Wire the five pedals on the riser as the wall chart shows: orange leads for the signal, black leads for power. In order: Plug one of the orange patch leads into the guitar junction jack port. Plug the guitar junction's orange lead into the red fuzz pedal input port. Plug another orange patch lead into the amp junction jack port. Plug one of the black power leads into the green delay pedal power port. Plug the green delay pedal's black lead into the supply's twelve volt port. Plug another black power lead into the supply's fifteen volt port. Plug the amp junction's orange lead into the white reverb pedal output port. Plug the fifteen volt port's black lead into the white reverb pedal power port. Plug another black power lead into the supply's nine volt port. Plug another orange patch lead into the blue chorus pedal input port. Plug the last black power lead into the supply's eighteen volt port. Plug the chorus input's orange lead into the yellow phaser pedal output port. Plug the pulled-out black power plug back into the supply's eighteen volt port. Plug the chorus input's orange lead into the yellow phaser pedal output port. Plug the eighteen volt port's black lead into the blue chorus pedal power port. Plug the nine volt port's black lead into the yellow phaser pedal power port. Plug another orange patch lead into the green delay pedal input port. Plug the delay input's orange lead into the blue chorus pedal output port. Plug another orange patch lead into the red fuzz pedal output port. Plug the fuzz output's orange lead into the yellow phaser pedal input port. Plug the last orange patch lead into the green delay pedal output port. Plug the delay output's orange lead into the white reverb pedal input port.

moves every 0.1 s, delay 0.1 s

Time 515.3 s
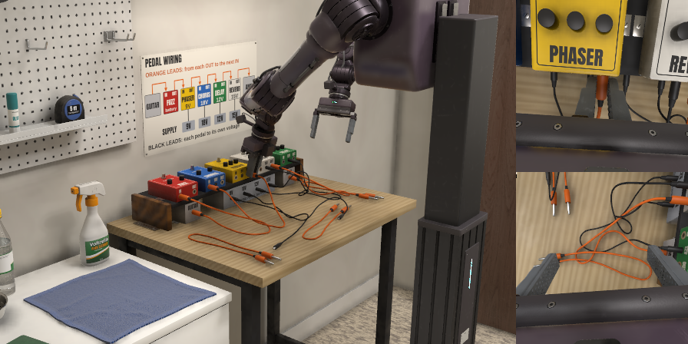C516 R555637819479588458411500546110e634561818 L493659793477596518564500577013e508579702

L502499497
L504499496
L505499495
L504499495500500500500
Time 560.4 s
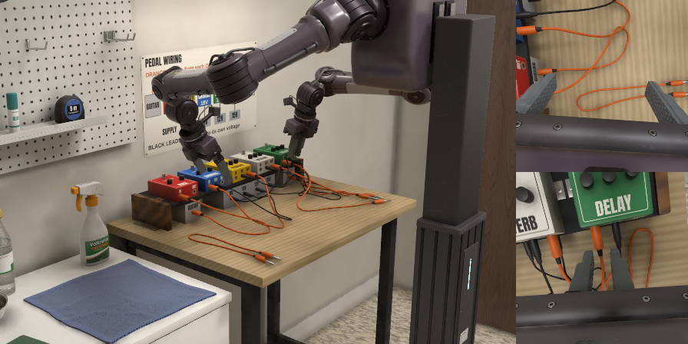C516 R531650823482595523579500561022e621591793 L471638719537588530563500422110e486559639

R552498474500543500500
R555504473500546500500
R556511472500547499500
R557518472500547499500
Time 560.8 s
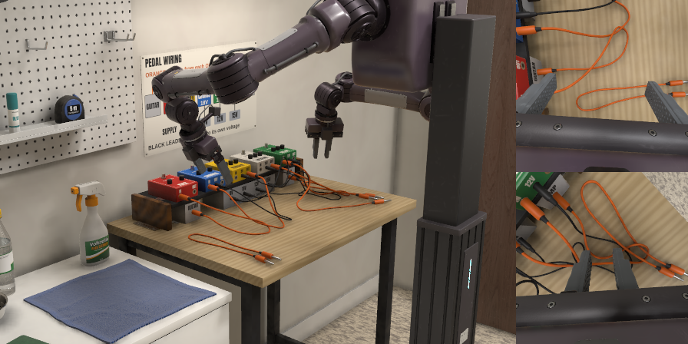C516 R554651811500595530600501497026e633600770 L471638718537588530563500422110e486559639

R556522471500547499500
R556523471500546499500
R554522471501544499500
R551520471501542499500e532488480
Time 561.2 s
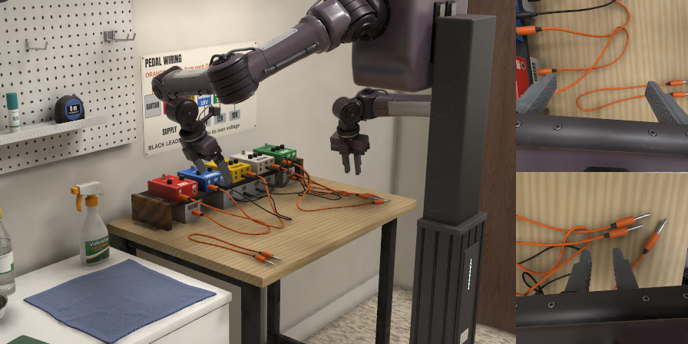C516 R578661798521595522574500432026e649597759 L471638719537588530563500422110e486559639

R540515476500534500500e526489482
R527508484500523500500e517492486
R516504492500513500500
R506501497500505500500
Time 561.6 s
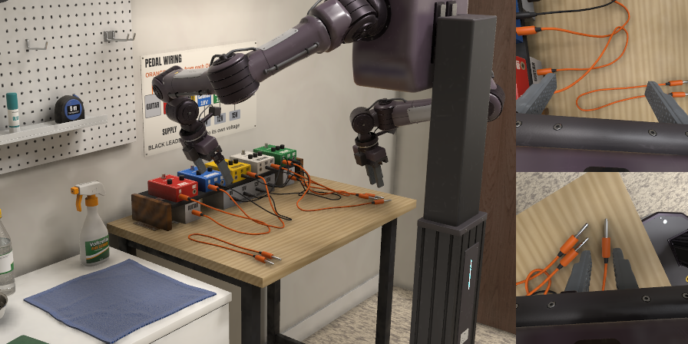C516 R592666790528595513543499409026e658593753 L471638719537588530563500422110e486559640

hold
hold
R501501500
R501509500500501500500
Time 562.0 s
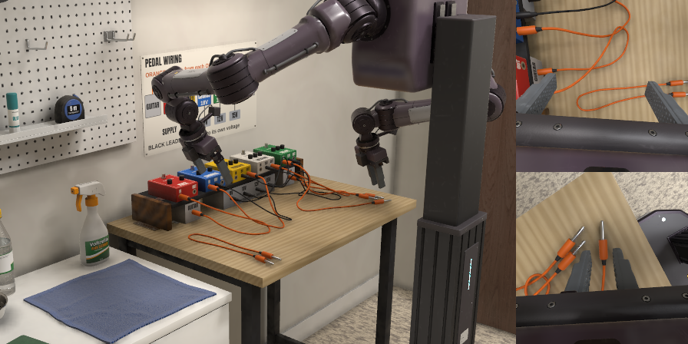C516 R591666790528595512542499409026e658593753 L471638719537588530563500422110e486559640

R501518500
R501525499501501500500
R501528500
R501522500500501501500
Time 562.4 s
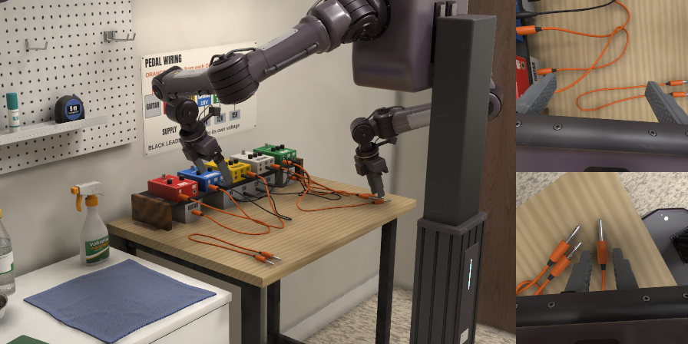C516 R591677790529595513540500408026e656593758 L471638719537588530563500422110e486559639

R501513500
R501505499
R501501500
R501500500500500500474
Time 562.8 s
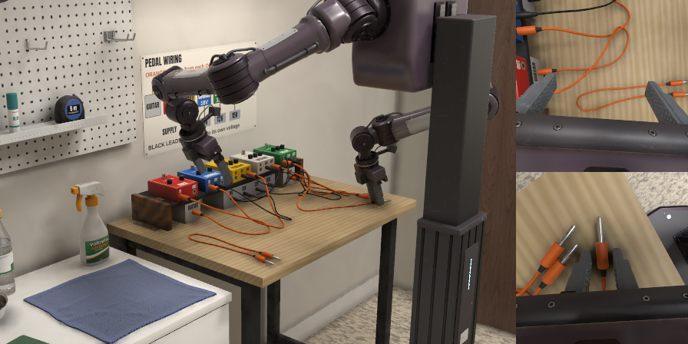C516 R591680790528595512539500408026e656594759 L471638719537588530563500422110e486559639

hold
hold
hold
hold
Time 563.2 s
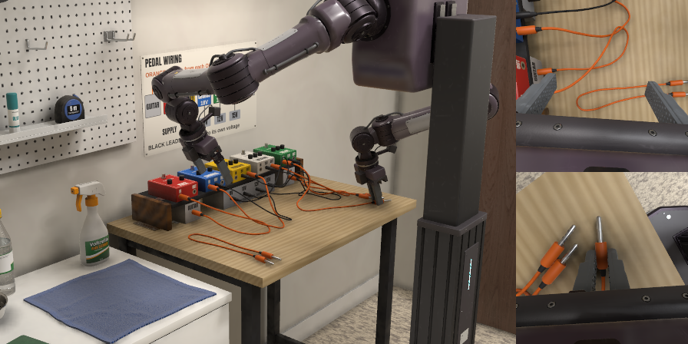C516 R591680790529595512539500408013e655594759 L471638719537588530563500422110e486559639

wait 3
R500494499500499500500
R498488498500497500500
R490479493500491500500
R481471488500483500500
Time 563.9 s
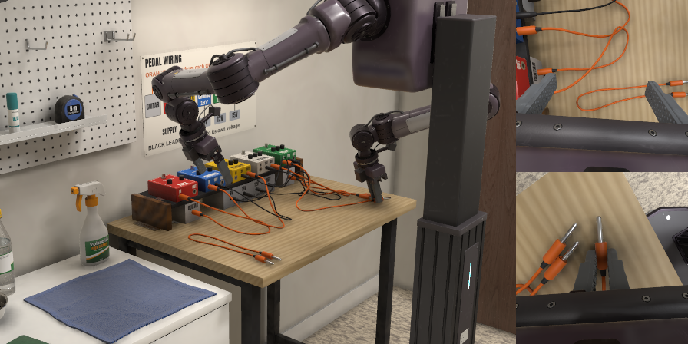C516 R590676790528595513543500410013e656593759 L471638719537588530563500422110e486559639

R470468482500474500500
R461469476500467500500
R455470474500464500500
R453472473500463500500
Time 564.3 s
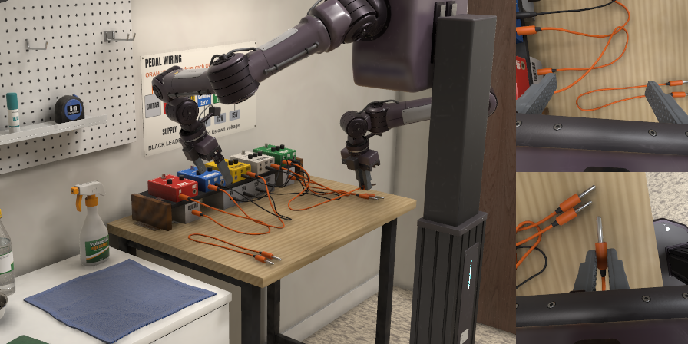C516 R575662781520595524577500436013e651595768 L471638719537588530563500422110e486559639

R451476472499463500500
R448479473499464500500
R446483474500464500500
R445487475500465500500
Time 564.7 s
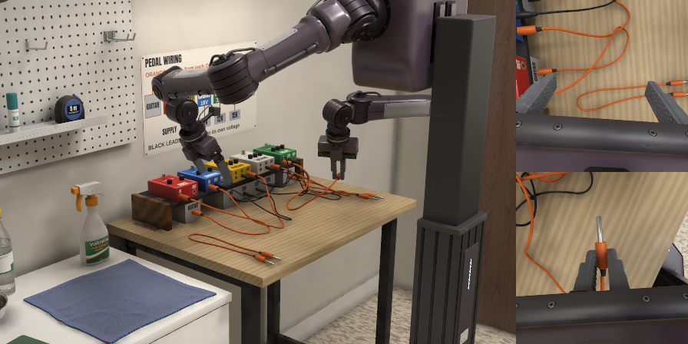C516 R552652769504595531599500488013e633599771 L471638719537588530563500422110e486559639

R444491476499466500500
R443494476499467501500
R442495479499468501500
R442497484499469500500
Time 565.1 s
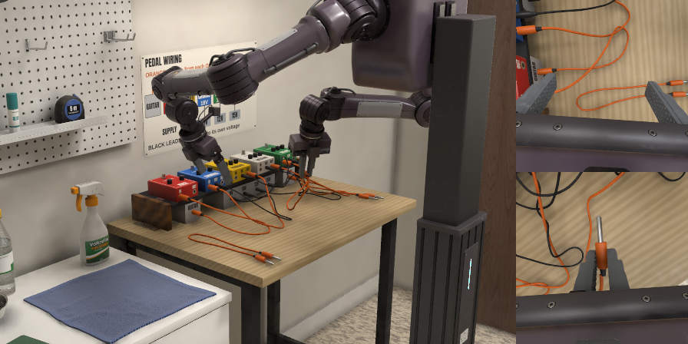C516 R526649758488595529592499540013e612600770 L471638719537588530563500422110e486559639

R442500491500473501500
R442503500500478501500
R446508511499484500500e449477513
R452512518499490501500e454474514
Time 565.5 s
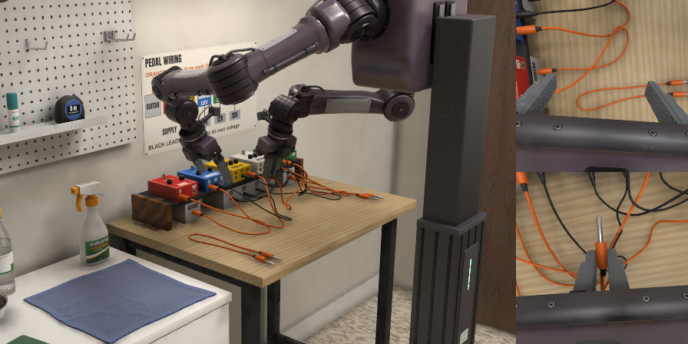C516 R499650755478595523569499572013e589593774 L471638719537588530563500422110e486559639

R463517519499494501500
R475519516499497501500
R487515511
R495510506
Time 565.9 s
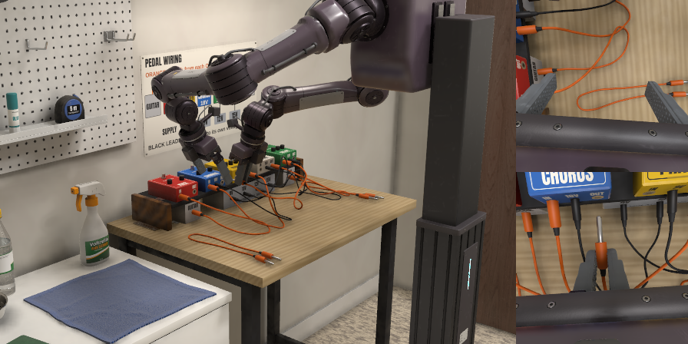C516 R483657763476595520562499578013e578586777 L471638719537588530563500422110e486559639

R499505503
hold
hold
hold
hold
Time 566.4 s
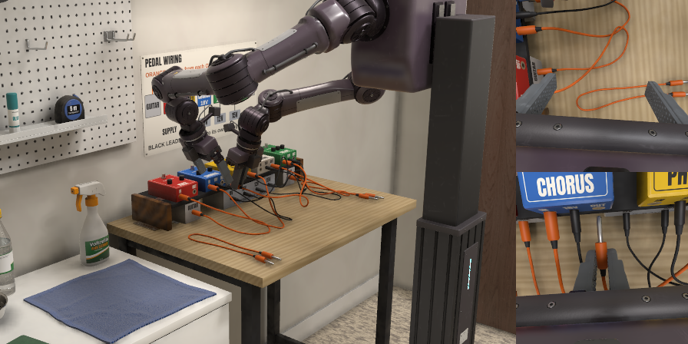C516 R482660764476595520563500578013e577585777 L471638719537588530563500422110e486559639

R503499500
hold
hold
hold
R500499502499500499500
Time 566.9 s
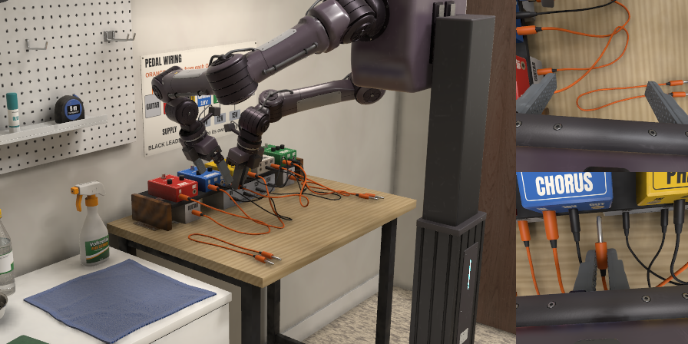C516 R483660764476595520563500578013e578585777 L471638719537588530563500422110e486559639

R497498504498500498500
R495498505
R495499505
R494499507
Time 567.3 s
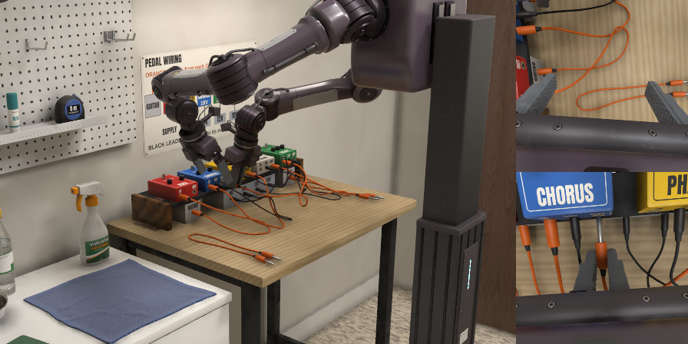C516 R480659766478596518563500578013e575584776 L471638719537588530563500422110e486559639

R493498507
R493498507
R493497507
R492496508
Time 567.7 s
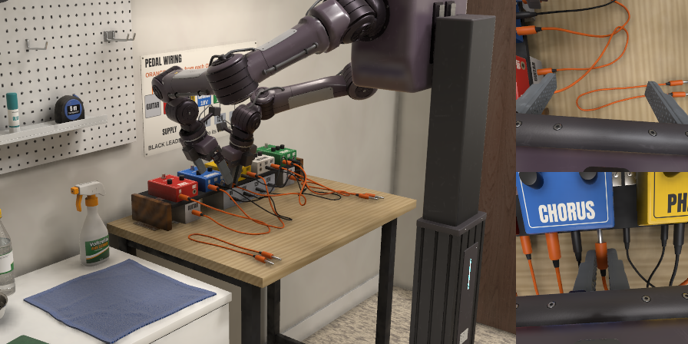C516 R478660768479596517563500578013e571581775 L471638718537588530563500422110e486559639

R491497508
R490497510
R490497510
R490496509
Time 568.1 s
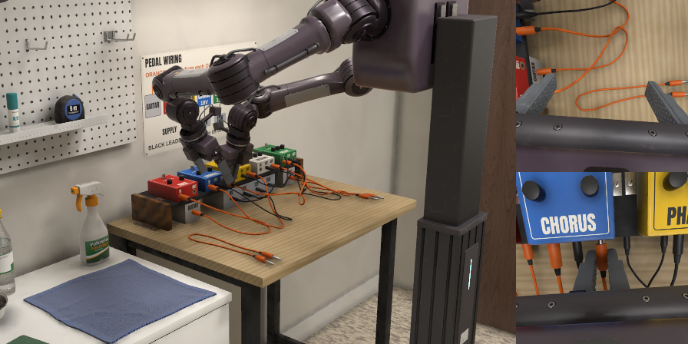C516 R476660770480597516563500578013e568579773 L471638718537588530563500422110e486559639

R491496509
R493496507
hold
R498497504
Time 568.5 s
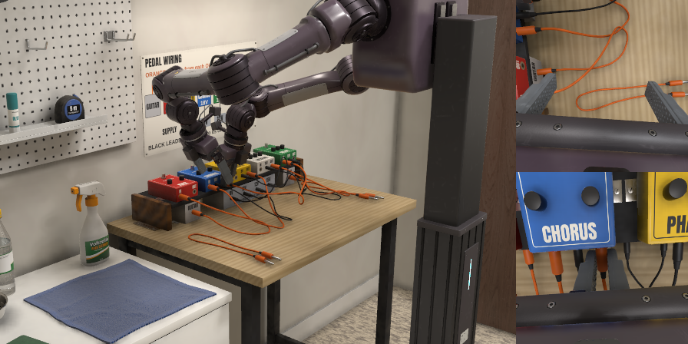C516 R475660770480597517563500578013e567578773 L471638718537588530563500422110e486559639

R501497501
R503497499
R505498497
R506498497
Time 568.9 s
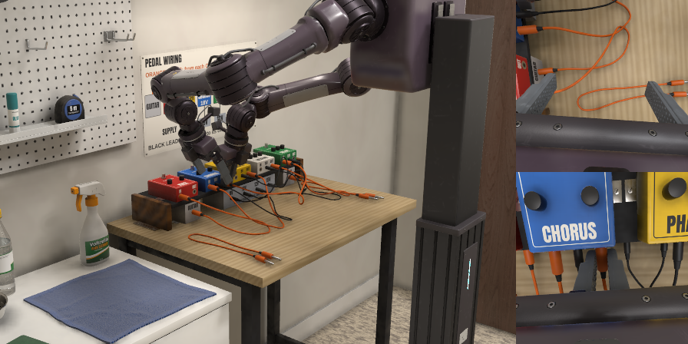C516 R475660770479596517563500578013e570580774 L470638719537588530563500422110e486559639

hold
hold
hold
R501498501
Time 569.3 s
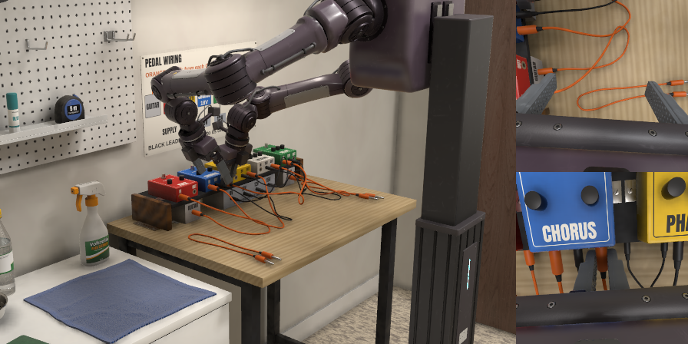C516 R475660770478596518563500578013e570580775 L470638719537588530563500422110e486559639

R497498504
R496498505
hold
R499498502
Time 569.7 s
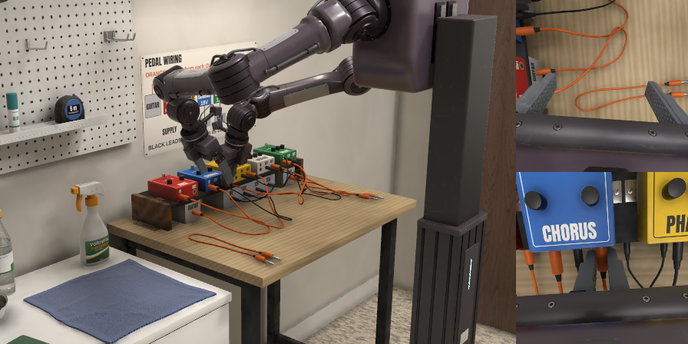C516 R475659770479596518563500578013e568578773 L471638718537588530563500422110e486559639

R502498500
R503498499
hold
hold
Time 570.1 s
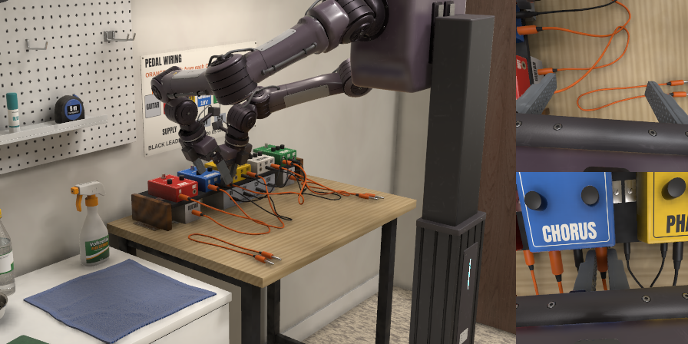C516 R475660770478596518563500578013e570579774 L471638719537588530563500422110e486559639

R502498500500500501510 L507502494500506501460e498497503
R502497500500500500507 L512508489499513502460e496494504
R503492499 L520516482499522503460e493491506
R503485499e499498504 L528522475498531504500e492489507
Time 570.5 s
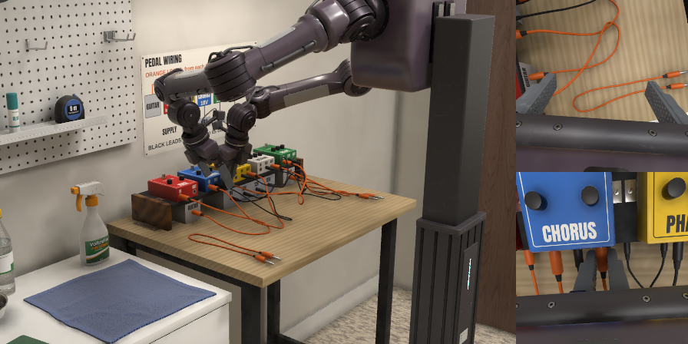C516 R475659770479596517563500578013e569579774 L475643714540589521546501411110e484556639

R506470500501498501500e503499509 L533525469498537505500e492487509
R510454502501495502540 L536526464499540506460e493491509
R520439509502490503540 L538525462500541506460e498499506
R534452516501484502540 L537527464501541506460e501507505
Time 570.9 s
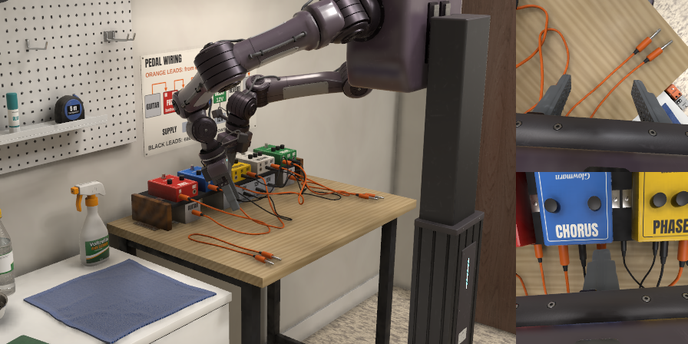C516 R479644772476596516557500582007e575582779 L489655699537593496487501401070e482552641

R538467525501477502540 L530528469501539505460e502509504
R541478532502472502540 L522526474501535504460e502508503
R545486534501469502540 L515519482501525503468
R550490534501468502540e549495541 L512511488501516502500
